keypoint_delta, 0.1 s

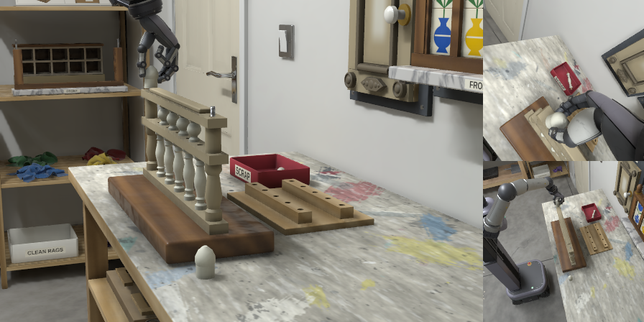R -175 123 1467, -29 95 -13, 85 32 42, 21, tips 12 22 104, 20 55 105, 6 56 105, -9 36 47. Base. Camera 364, 0 20 98, 100 0 0

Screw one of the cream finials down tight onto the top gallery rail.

R502500473506506573485497525t504515496i498490497m500494498r500500500 B500500500
